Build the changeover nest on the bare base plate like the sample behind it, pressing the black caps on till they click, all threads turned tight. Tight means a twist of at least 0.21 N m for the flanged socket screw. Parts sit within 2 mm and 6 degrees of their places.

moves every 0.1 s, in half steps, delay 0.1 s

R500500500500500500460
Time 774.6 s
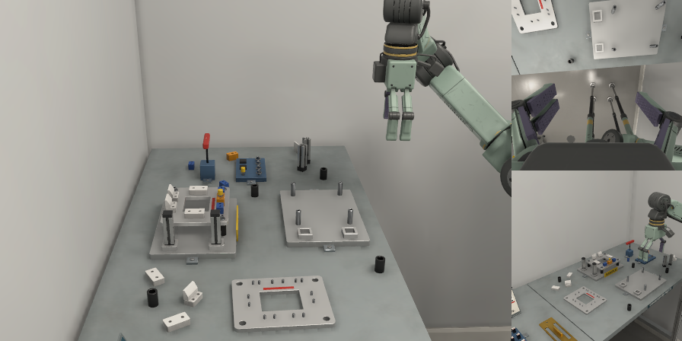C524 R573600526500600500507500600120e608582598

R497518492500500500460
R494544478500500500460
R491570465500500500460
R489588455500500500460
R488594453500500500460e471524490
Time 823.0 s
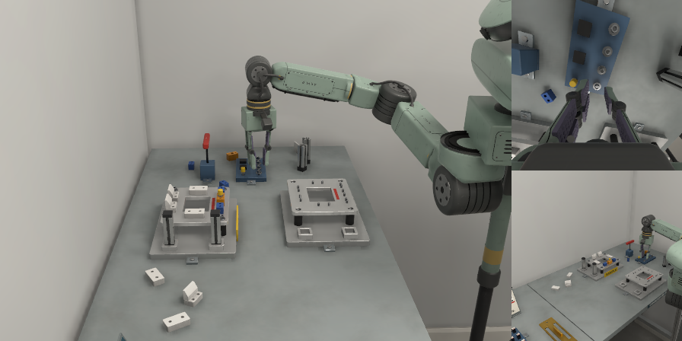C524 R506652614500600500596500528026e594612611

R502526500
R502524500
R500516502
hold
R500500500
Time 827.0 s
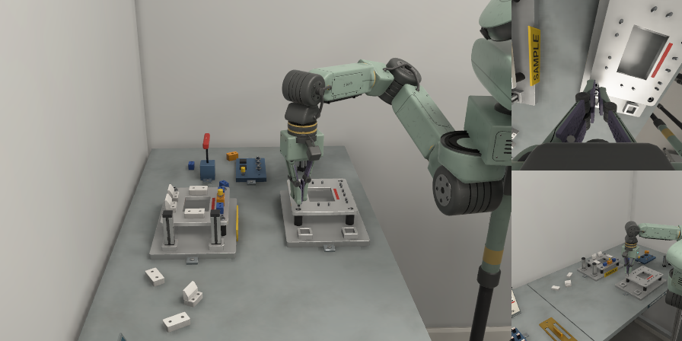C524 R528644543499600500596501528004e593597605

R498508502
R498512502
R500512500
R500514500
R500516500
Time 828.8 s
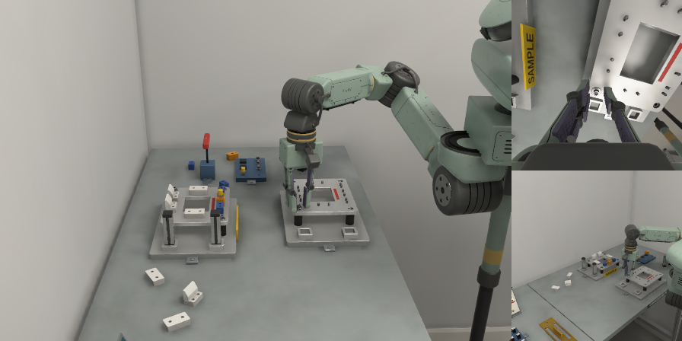C524 R528648543499600500596501528024e593599606

R500490500
R500486500
R499482506500500500503
R493478527
R485474554
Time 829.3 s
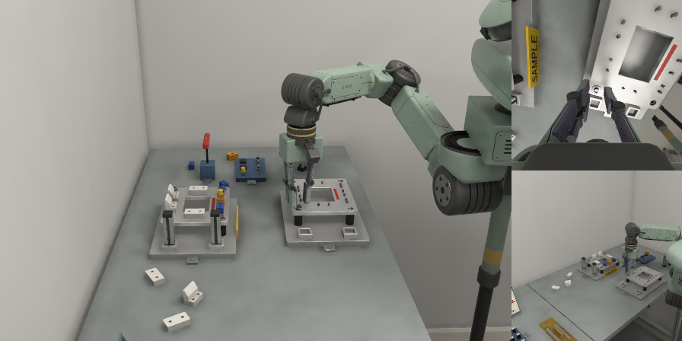C524 R528644545499600500596501528027e594598606

R476482580
R472494596
R471502603
R471500601
R471500601
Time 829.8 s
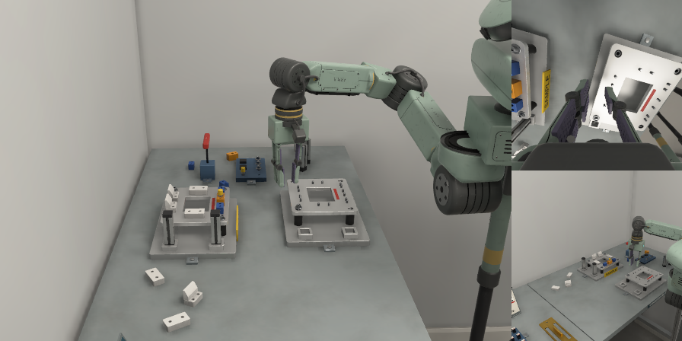C524 R521642568499600499596501528027e599603609

R471500603e509508505
R471500601502500500500
R471500601
R471502599
R471502601
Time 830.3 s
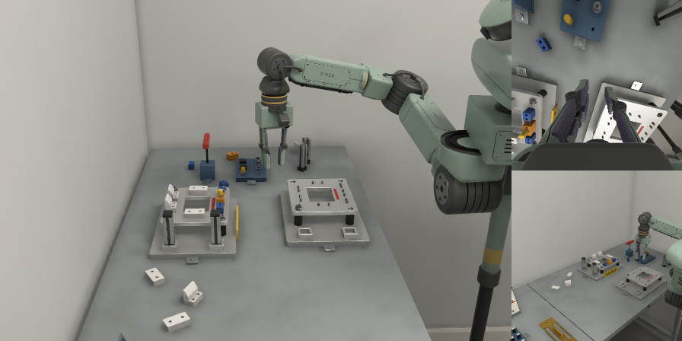C524 R514642595500600499596501527027e599606610

R471508599
R472518592
R476530578e487496496
R480536563e489492495
R482538551e490500497
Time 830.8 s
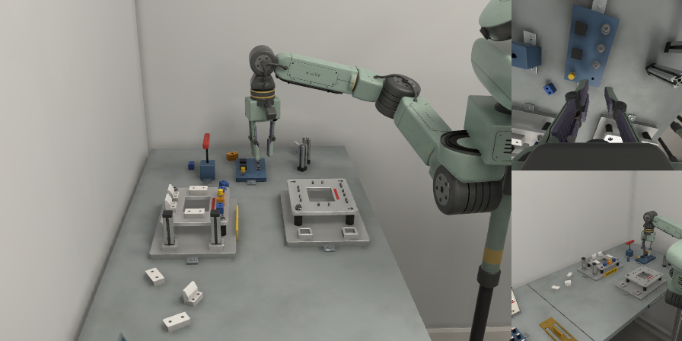C524 R508647617500600499596500527027e595607610

R485538540
R491526523
hold
hold
hold
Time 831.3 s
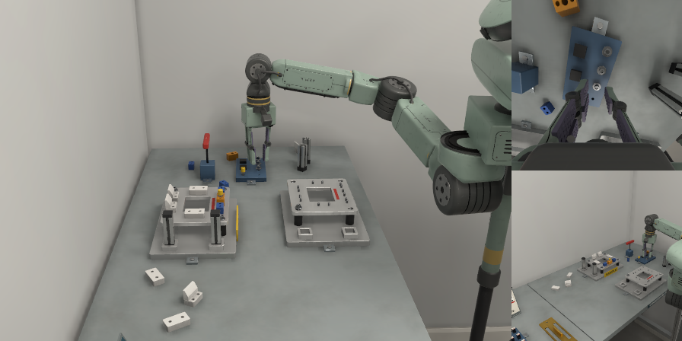C524 R506653622500600500596501528027e594609610

R500510502
R502518502
R502524500
R502524498
R500516500
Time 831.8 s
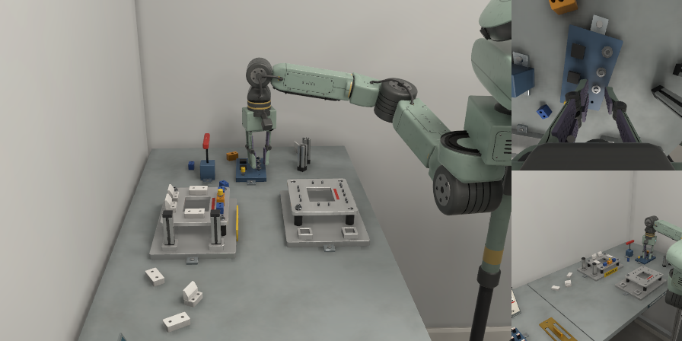C524 R506657622499600500596501528027e595611611

hold
R500500500
R500500500500500500481
R500500500
hold
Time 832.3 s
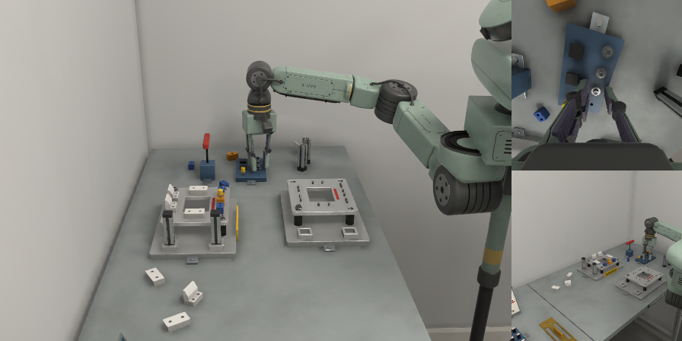C524 R506658622499600500596501528020e595611611

hold
hold
R500500500500500500497
hold
hold
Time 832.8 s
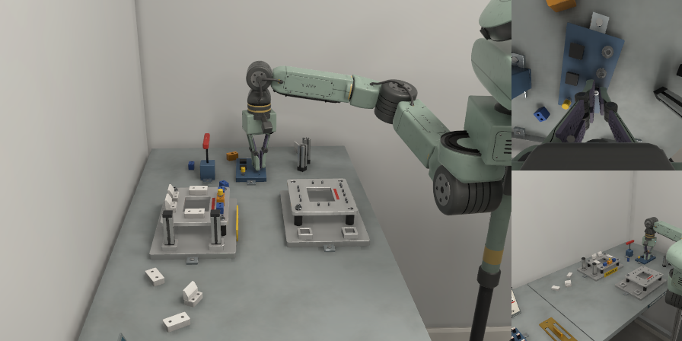C524 R506658622499600500596501528005e595611611

hold
hold
R500492500
R500484500
R500476500
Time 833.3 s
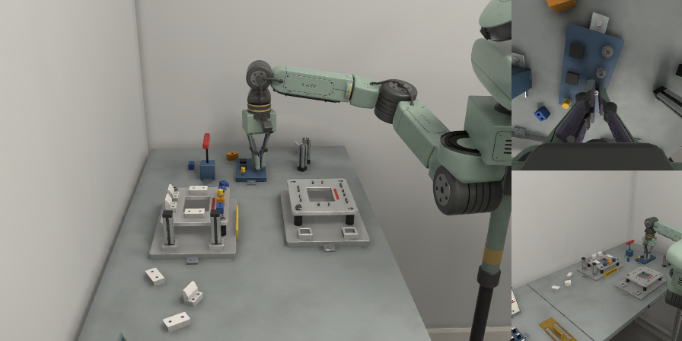C524 R506656622499600500596501528004e595611611

R501470496
R511458476
R524448452
R537444431
R545452415
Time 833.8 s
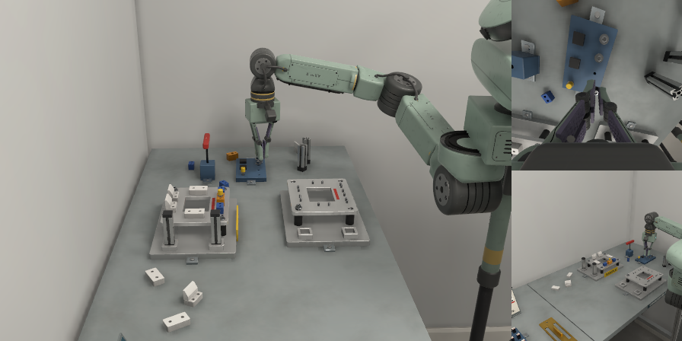C524 R510645614499600500596501528004e599605610

R550468405
R553482398
R555494398
R551502400
R542512418
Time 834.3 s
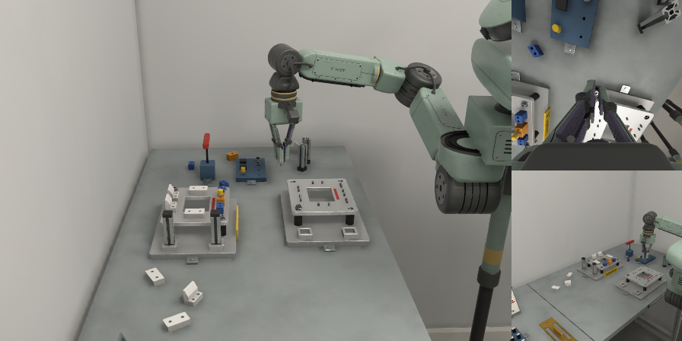C524 R523641589499600501596501528004e610600610

R532522439
R518518467
hold
hold
hold
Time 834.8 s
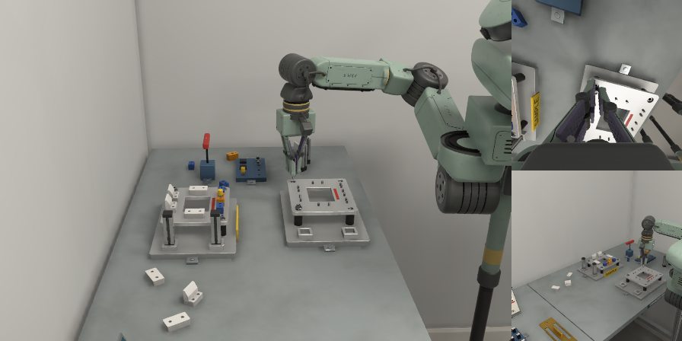C524 R528644581499600500596501527004e612600610

R500506498
R500510498
R498512500
R498512500
R500514500
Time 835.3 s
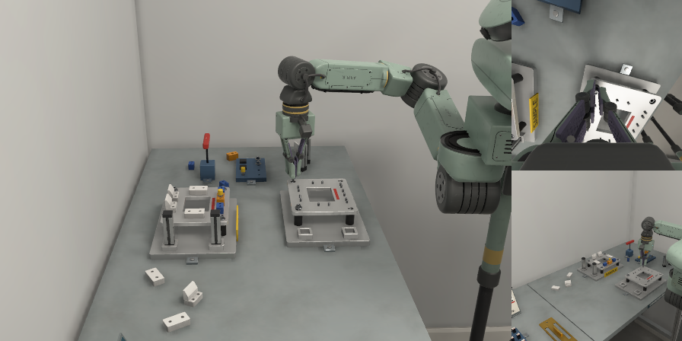C524 R527646581500600500596501528004e612602610

R500518500
hold
R500506500
hold
hold
R498504500500500500518
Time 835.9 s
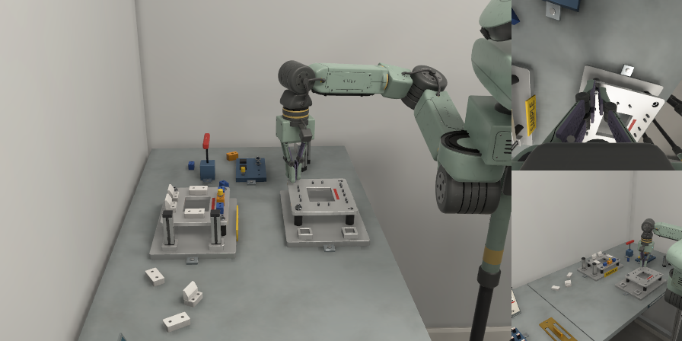C524 R528648581500600500596501527004e612603611

hold
hold
hold
hold
hold
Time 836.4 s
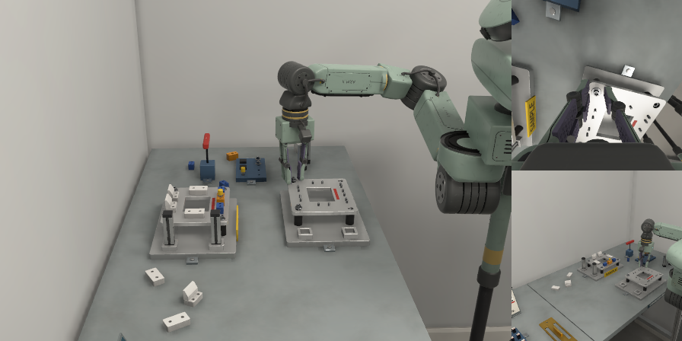C524 R527648581500600500596501527024e612603611

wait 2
R500494500
R500488500
R500486500
R499484504500500500503
R488478530500496500500
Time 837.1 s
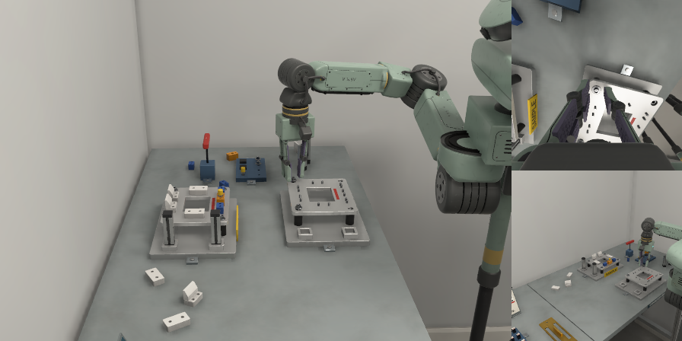C524 R527646581500600500596501528024e612602610

R475474558500492500500
R463482584500488500500
R456494597500486500500
R455502601500484500500
R455504605502484500500
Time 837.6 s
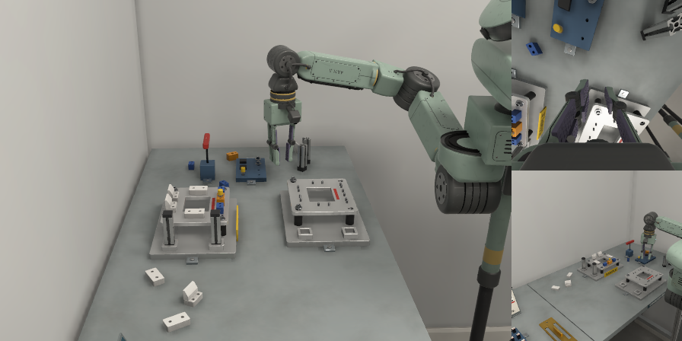C524 R518642601500600499593501537027e605604611

R455508601502486500500
R456516597502486502500
R461528586502488502500
R469536571502488502500
R473542556502490500500
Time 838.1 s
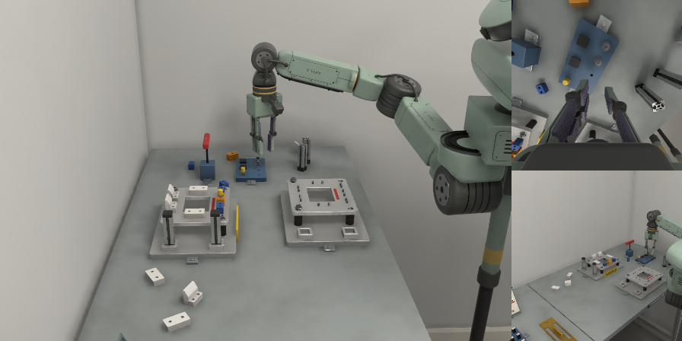C524 R508647624500600499588501548027e595609610

R479542543502492500500
R487528526
R495510509502498502500
hold
R500500500
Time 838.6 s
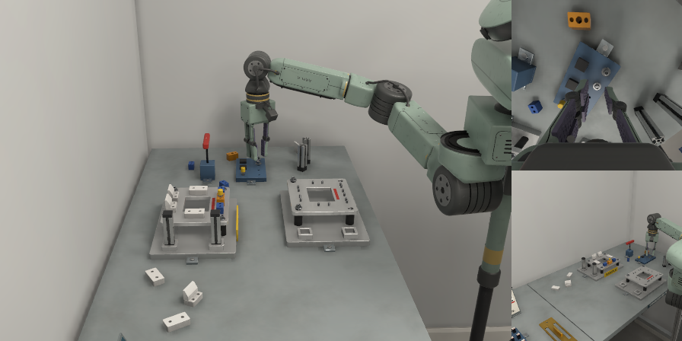C524 R506653630500600499586500551027e591612610

R502502502
R502510502
R502518502502500500500
R502524502
R500522500
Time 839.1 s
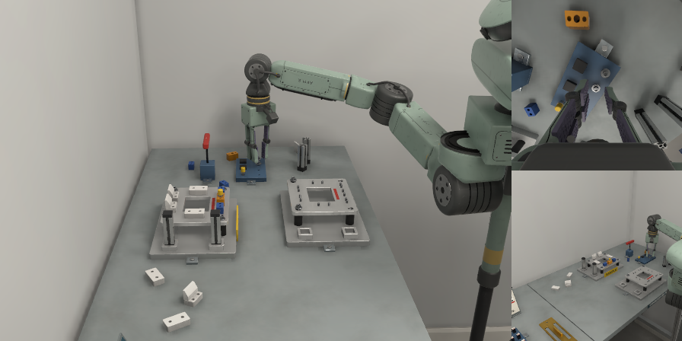C524 R506656630500600500586500551027e592613611

R500514500
hold
hold
R500500500500500500481
hold
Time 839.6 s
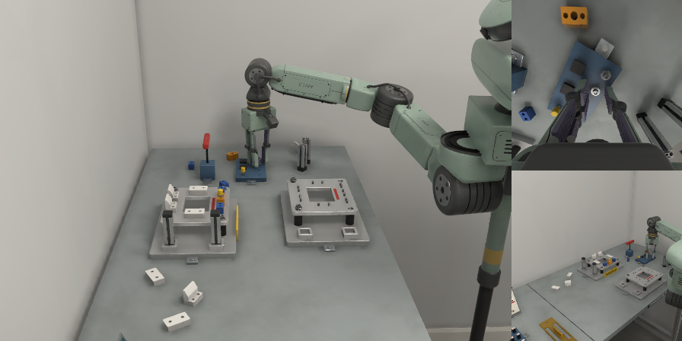C524 R506658630500600500586500551026e593614611

hold
hold
hold
R500500500500500500497
hold
